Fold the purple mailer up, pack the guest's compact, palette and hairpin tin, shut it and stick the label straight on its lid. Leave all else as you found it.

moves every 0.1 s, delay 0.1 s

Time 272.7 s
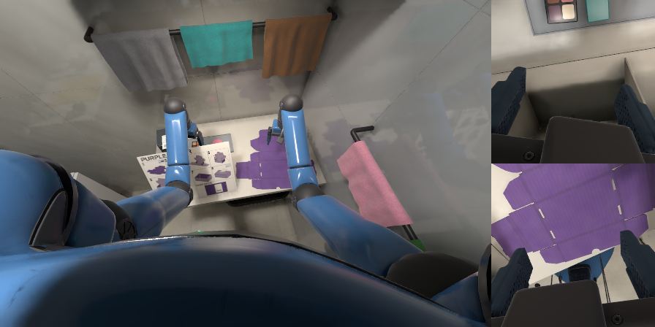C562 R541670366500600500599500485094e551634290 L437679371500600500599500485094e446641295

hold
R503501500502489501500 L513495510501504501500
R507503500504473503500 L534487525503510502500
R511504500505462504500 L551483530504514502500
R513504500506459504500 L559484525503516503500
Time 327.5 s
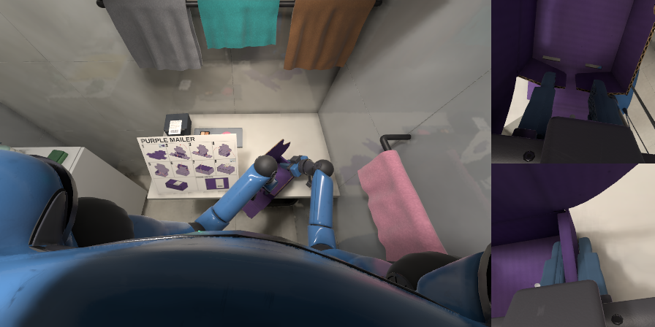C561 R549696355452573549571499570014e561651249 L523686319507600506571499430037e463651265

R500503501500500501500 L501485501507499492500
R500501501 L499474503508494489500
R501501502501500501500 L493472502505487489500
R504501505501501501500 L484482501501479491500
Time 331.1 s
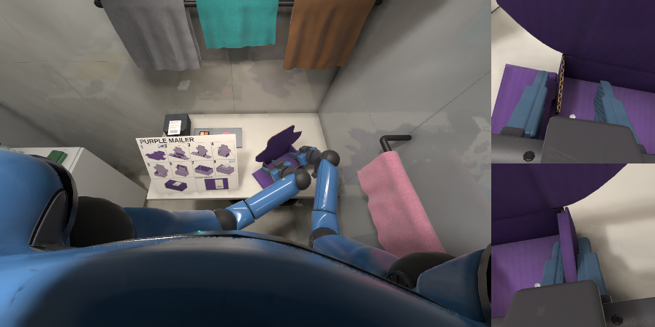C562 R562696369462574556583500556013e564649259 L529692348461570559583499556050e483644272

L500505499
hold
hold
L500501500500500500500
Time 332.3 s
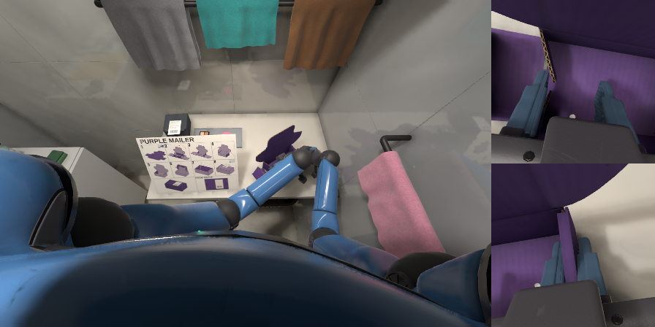C562 R562696369462573556583500556013e564649259 L538688346479592532583499555050e486641279

L483468489503500489500
L472476483508500486500
L470484482509500487500
L482492489505500492500
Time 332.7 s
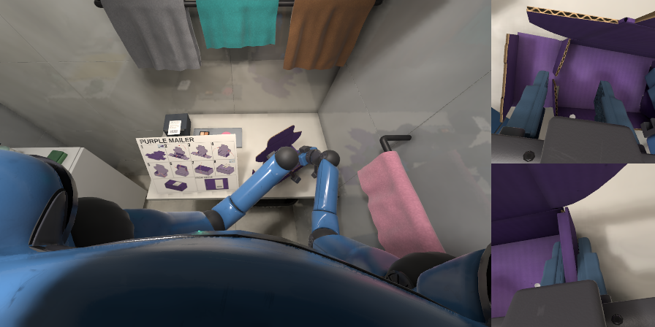C562 R562696369462574556583500556013e564649259 L529676340496592538582481554050e475647272

hold
hold
L501501501
L495497498502499499540
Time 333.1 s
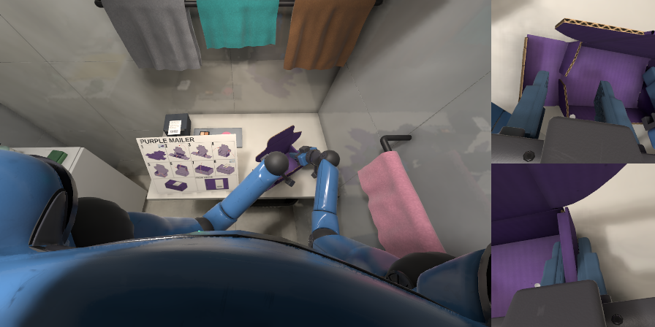C562 R562696369462574556583500556013e564649259 L526674338501591541581476553050e468649267

R500502501501499501500 L482488493505499493540
R500501501499499503500 L475486490507500489540
R500501501497500507500 L481496492506500490540
R501501501495500509500 L493510497504500492535
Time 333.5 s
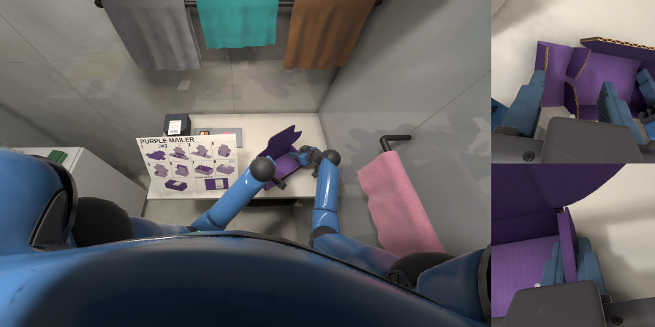C562 R562696369459573555582503557013e564649260 L519670335510587548577463551064e460651261

R501502501495500509500 L504521503503500493500
R501502501496500507500 L511529507503500494500
L513535509504500494500
L514531509504500495500
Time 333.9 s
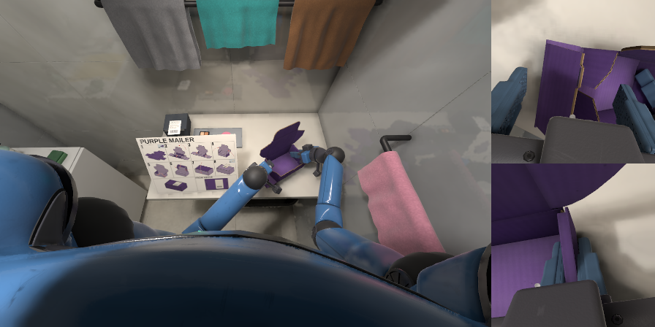C562 R562696369452573549582517555013e566647264 L521680336519583552573453549092e453652255

L513511509504499498500
L512493510506497499500
R499502500503500497500 L508487510510495498500
R498502499505500494500 L505488509514494496500
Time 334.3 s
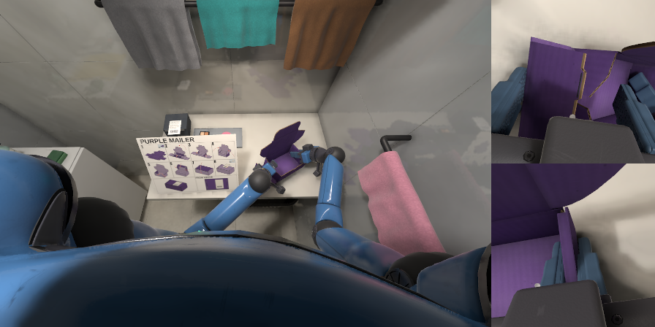C562 R563696370452573550582516555013e567647265 L526684340520578559569446547092e454652255

R497502498506499493500 L502490508516493495500
R497502498506499493500 L501492508516492495500
R498502498505499494500 L501494509514491497500
R498502499504499496500 L501496507511492499500
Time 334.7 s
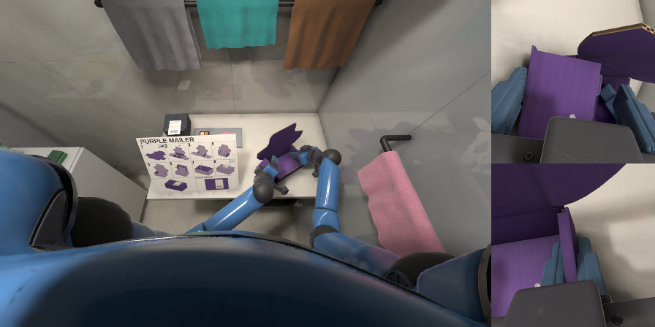C562 R562696369460573555583503556013e565648261 L527680344517561577561432541092e452652254

R499502499502499498500 L501497504506496500500
L500499502502499500500
hold
hold
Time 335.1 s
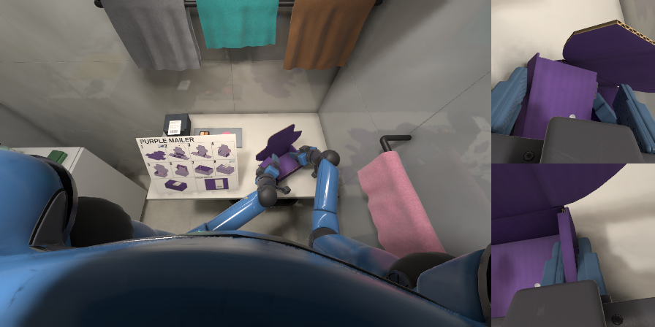C562 R562696369462574556583500556013e564649259 L527679345512555583558428539092e452652254

L499503503502497501460
L499506505504495503460
L500504504504497502460
L501501502502500500466
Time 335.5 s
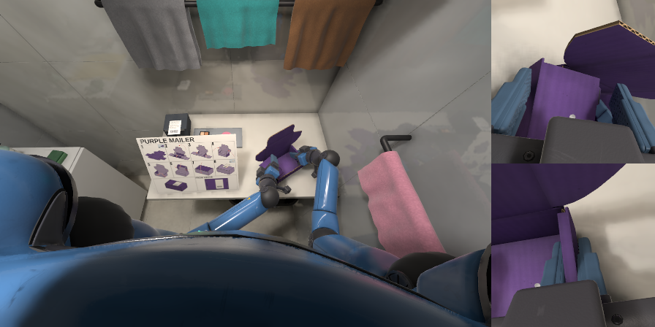C562 R562696369462574556583500556013e564649259 L526680347507552585558428539069e454652255

L500500501500500500500
hold
hold
hold
hold
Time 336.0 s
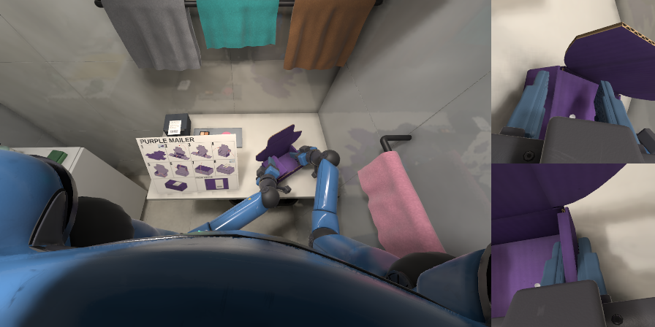C562 R562696369462574556583500556013e564649259 L526680347507552585558428539050e454652255

L503504502498499508500
L504508504495497515500
L506510505491498519500
L506511504488499521500
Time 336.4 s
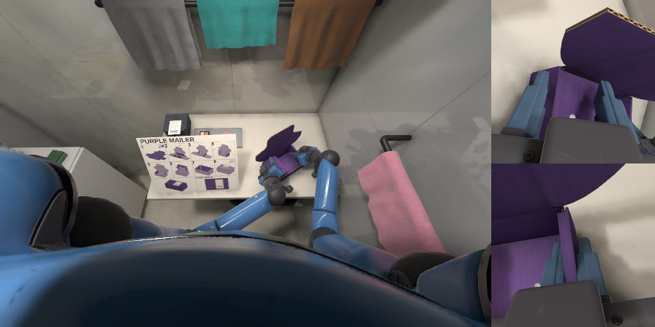C562 R562696369462574556583500556013e564649259 L528683348497557582567440544050e459651258

L505510503486500522500
L504510503484500523500
L503511503484500524500
L503514502484500523500
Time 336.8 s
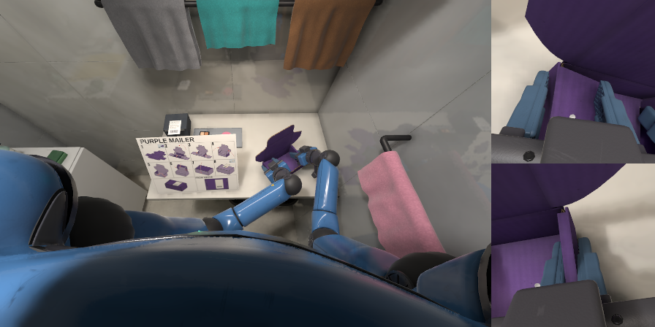C562 R562696369462574556583500556013e564649259 L529687349475568569581476553050e474648267

L502518499489500516500
L500520496495500507500
L500514496498500502500
hold
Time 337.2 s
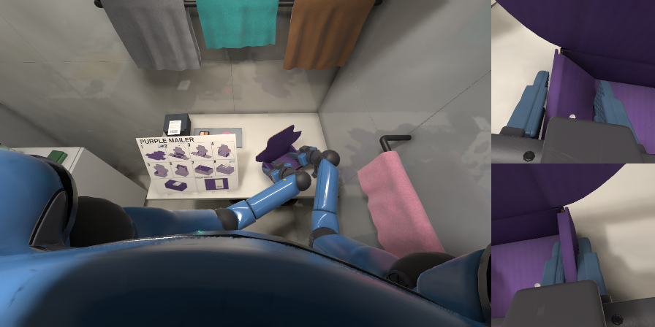C562 R562696369462574556582500557013e564649259 L530694348461570559584500555050e484643273

L500501500
hold
L498500500500500500460
L493500496500499500460
L488500492500498500460
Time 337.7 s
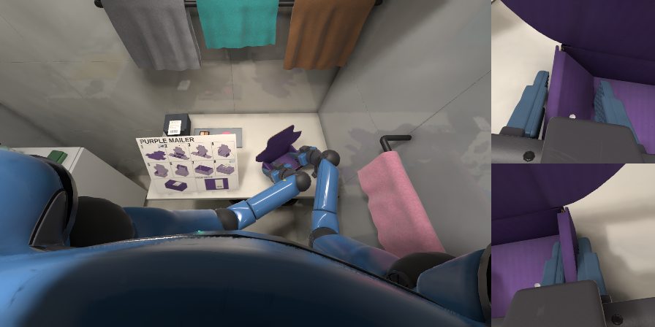C562 R562696369462574556582500557013e564649259 L529694348461570559584500555048e483644272

L490501493499499500460
L494501496
hold
hold
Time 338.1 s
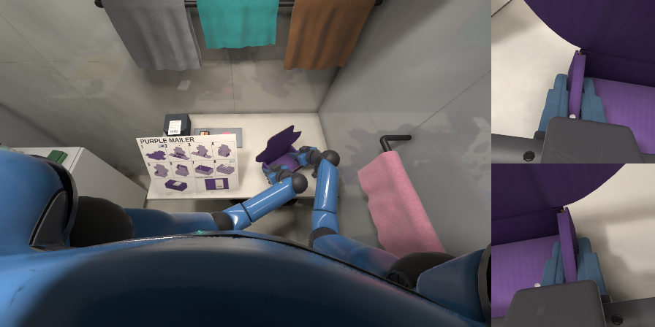C562 R562696369462574556582500557013e564649260 L527694346461571559583499556014e481645271

hold
hold
hold
R500504500502500501508 L498507498500500500508
R500506499503501503500 L497512495
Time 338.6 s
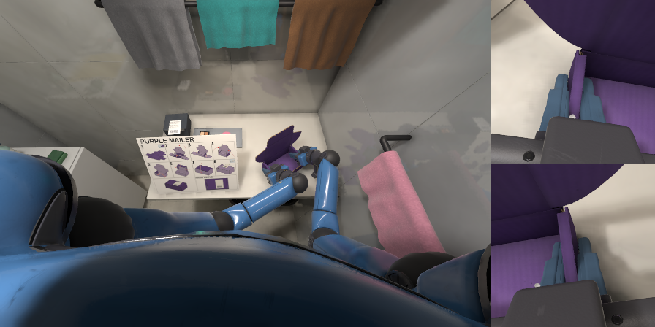C562 R562696369462574556582500557013e564649259 L526694345460571558583500557013e481645271

R499510498 L496517493
R500513498 L495518493500501501508
R500514498 L494516494
hold
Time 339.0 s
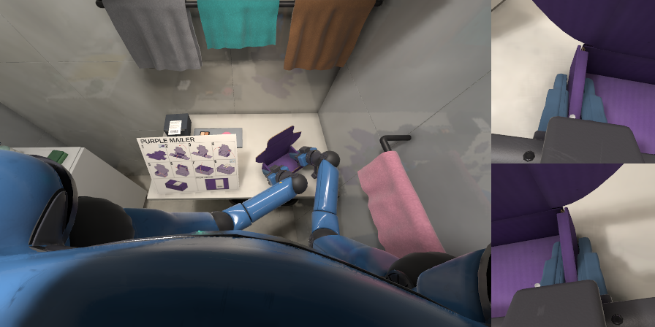C561 R562696369461573556582500557014e564649260 L527696345461573557582499557015e482645272

hold
hold
hold
hold
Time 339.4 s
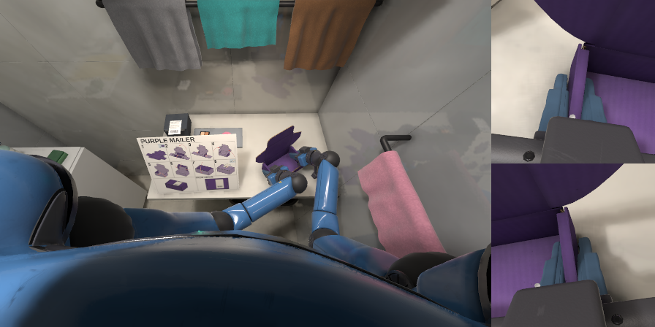C561 R562696369461573556582500557014e564649260 L527696345462573556582499557014e482645272

R499508504501504501500 L493507507501504502500
R498503510500508501500 L491502519500508501500
R496502518500512501500 L486501534501513500500
R493502523501515500500 L482501543501515500500
